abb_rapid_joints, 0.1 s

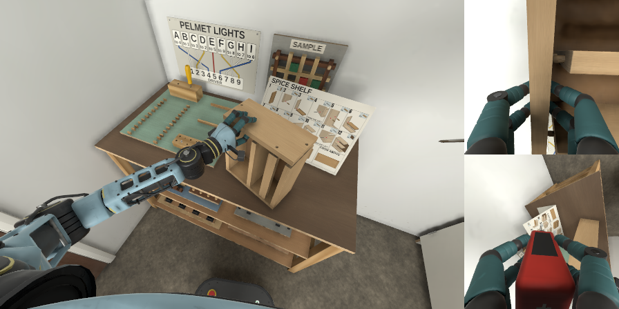R joints 143 105 -92 131 -85 101 67, 366 -401 508, 63 1 -78, -60 65 -48, 33, tips 20 -23 130, 19 26 130, -19 23 130, -19 -25 131. L joints 28 39 -54 108 -42 -15 87, 568 20 304, 79 -62 4, 2 -4 -100, 10, tips 18 13 129, 19 -14 130, -19 -14 130, -19 12 130. Torso joints 804. Base. Head 8 52. Camera 128 9 697, 61 9 -79, 14 -99 0
T_ROB_R: MoveAbsJ [142.6,104.9,-91.7,131.0,-84.8,100.8,66.9], vmax, fine, tool0;
T_ROB_R: g_MoveTo 33.4;
T_ROB_R: Set_thumb [19.5,-23.2,129.8];
T_ROB_R: Set_index [18.6,26.4,130.2];
T_ROB_R: Set_middle [-18.6,23.3,129.9];
T_ROB_R: Set_ring [-18.6,-25.3,130.7];
T_ROB_L: MoveAbsJ [28.4,38.5,-54.4,108.3,-41.6,-15.2,86.9], vmax, fine, tool0;
T_ROB_L: g_MoveTo 10.2;
T_ROB_L: Set_thumb [18.4,12.7,129.5];
T_ROB_L: Set_index [18.6,-13.7,130.1];
T_ROB_L: Set_middle [-18.6,-14.1,130.2];
T_ROB_L: Set_ring [-18.6,12.5,130.2];
Set_torso [804.3];
Set_base [0.0,0.0,0.0];
Set_head [7.9,51.9];

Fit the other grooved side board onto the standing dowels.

T_ROB_R: MoveAbsJ [142.7,104.9,-91.6,131.1,-84.8,100.9,66.9], vmax, fine, tool0;
T_ROB_R: g_MoveTo 18.7;
T_ROB_R: Set_thumb [18.2,12.9,110.8];
T_ROB_R: Set_index [17.6,-27.6,84.2];
T_ROB_R: Set_middle [-20.6,-27.7,88.9];
T_ROB_R: Set_ring [-19.6,28.8,84.7];
T_ROB_L: MoveAbsJ [28.8,38.4,-55.0,107.6,-43.6,-15.2,89.0], vmax, fine, tool0;
T_ROB_L: g_MoveTo 0.0;
T_ROB_L: Set_thumb [18.5,-22.6,105.3];
T_ROB_L: Set_index [18.6,34.9,80.1];
T_ROB_L: Set_middle [-18.6,34.9,79.2];
T_ROB_L: Set_ring [-18.6,-35.5,83.2];
Set_base [0.0,-0.2,0.0];
